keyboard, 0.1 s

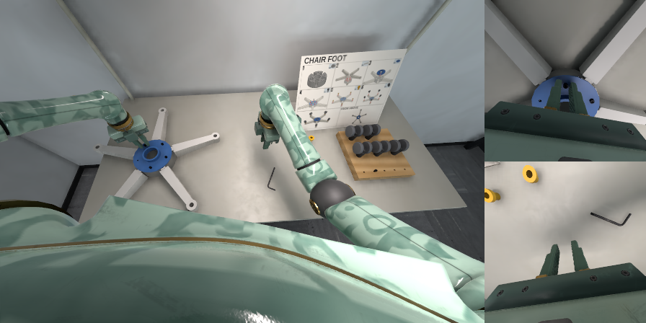R 88 524 355, -1 100 1, 18 1 -98, 24. L -402 550 367, 0 100 1, 88 0 48, 16. Base. Camera 617, 0 89 46, 100 0 0

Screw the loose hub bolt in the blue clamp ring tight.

L> q13
